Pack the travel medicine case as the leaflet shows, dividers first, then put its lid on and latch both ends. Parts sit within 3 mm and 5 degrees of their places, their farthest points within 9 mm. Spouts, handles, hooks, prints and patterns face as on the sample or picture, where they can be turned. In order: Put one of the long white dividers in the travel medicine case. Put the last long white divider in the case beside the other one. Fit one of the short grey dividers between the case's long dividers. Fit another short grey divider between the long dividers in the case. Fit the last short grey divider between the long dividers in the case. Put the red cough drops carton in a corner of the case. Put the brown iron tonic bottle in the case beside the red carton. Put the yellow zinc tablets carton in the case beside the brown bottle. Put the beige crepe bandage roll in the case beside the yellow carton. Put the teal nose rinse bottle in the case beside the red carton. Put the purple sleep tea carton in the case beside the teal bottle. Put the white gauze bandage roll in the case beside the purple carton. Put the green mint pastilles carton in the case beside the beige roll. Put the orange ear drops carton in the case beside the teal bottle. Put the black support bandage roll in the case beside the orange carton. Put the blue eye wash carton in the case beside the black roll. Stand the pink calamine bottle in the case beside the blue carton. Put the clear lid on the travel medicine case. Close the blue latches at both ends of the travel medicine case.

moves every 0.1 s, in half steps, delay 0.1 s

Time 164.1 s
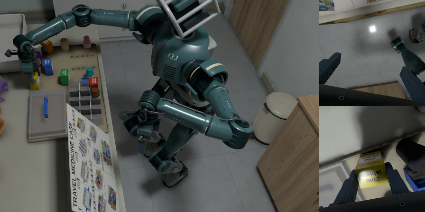C550 R370787516499600500490500600047e427728566 L508751413501600500519500598110e580706395

R499450498
R500424500
R506408498
R513404495
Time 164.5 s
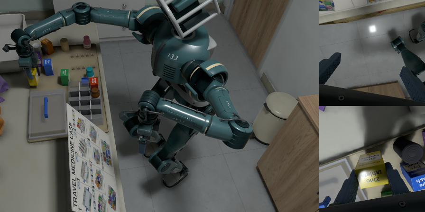C550 R370777516499600499490500600047e427723566 L508751413501600500519500598110e580706395

R537424485499498498500
R569462472
R588490465500498500500e502488531
R595502463502498499500e505490528
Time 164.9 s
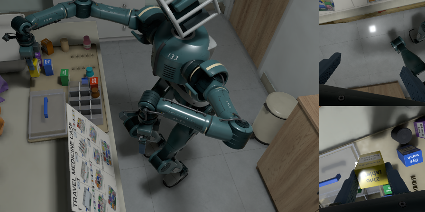C550 R379761512500600499489501599047e428717569 L508751413501600500519500598110e580706395

R597508462500496500500
R596510460
R596508460499498498500
R596508460
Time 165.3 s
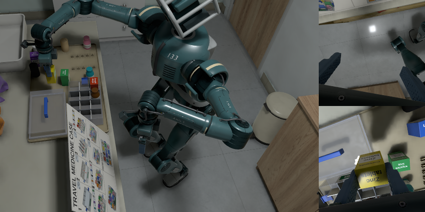C550 R400762504499600499487500599047e428716574 L508751413501600500519500598110e580706395

R596508460499498498500
R596508460499496498500
R594508461
R596508460500496500500e498492465
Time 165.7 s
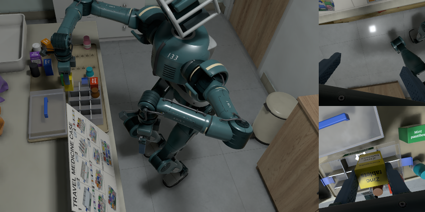C550 R421764496499600499485501599047e428716570 L508751413501600500519500598110e580706395

R593506463e500488458
R589506465e501488455
R576506469499498498500
R553504477
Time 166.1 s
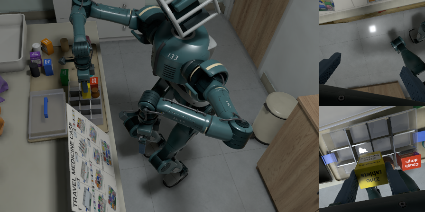C550 R442766487499600499483500599047e428714561 L508751413501600500519500598110e580706395

R531502487
hold
R502500499
hold
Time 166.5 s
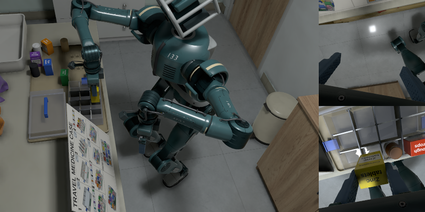C550 R449766484499600499482501598047e428713556 L508751413501600500519500598110e580706395

hold
R498516501
R498534501
R500550500
R500560500
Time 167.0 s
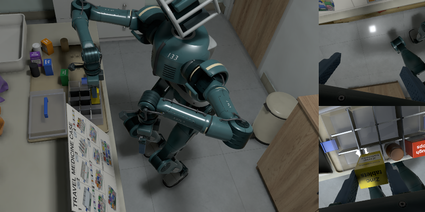C550 R449770484500600499482501598047e428715556 L508751413501600500519500598110e580706395

R500560500500498500500
R500552500
R500540500
R500528500500500500509
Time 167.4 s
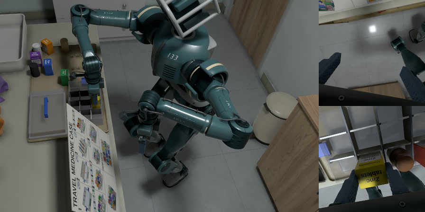C550 R449782484500600499482501598047e427721556 L508751413501600500519500598110e580706395

R500516500
hold
hold
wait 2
R500476500
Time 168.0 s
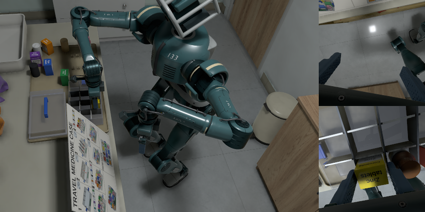C550 R449786484500600499482500598056e427723556 L508751413501600500519500598110e580706395

R499454504
R490444520500502500500
R478446541500502500497
R462466566500504500500e503482575
